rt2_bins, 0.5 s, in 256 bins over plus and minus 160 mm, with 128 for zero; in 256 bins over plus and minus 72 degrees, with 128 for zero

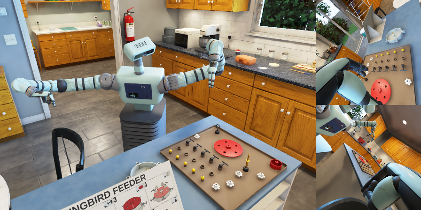R 480 -410 201, 0 42 -91, -1 91 42, 0, tips 18 37 67, 14 42 105, 5 37 63. L 319 460 323, 0 0 -100, -100 0 0, 81, tips 13 10 103, 17 -89 104, 3 -83 105. Base. Camera 1469 360 752, -88 -15 -45, -16 99 -1

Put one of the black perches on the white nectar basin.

0 128 128 128 128 128 128 255 128 128 128 128 128 128 128 128 128 128 128 128 128 128 128 62 128 128 128 126 128 128 129 155 98 128 128 128
